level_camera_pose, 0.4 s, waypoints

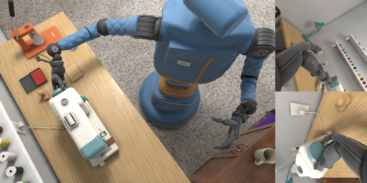R -383 980 342, 47 -9 -88, -36 89 -28, 48, tips 14 3 124, 28 91 126, 6 44 65, -13 41 57. L 348 887 126, -98 -17 -11, -10 -7 99, 96, tips 17 13 122, 29 -106 124, 6 -107 125, -18 -107 121. Camera 1180, 0 94 33, 100 0 0
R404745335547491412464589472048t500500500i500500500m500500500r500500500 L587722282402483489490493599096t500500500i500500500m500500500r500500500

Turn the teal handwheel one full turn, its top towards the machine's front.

R403745335558498419424533445033t506527499i498475499m500501498 L587722281402483489490493599096
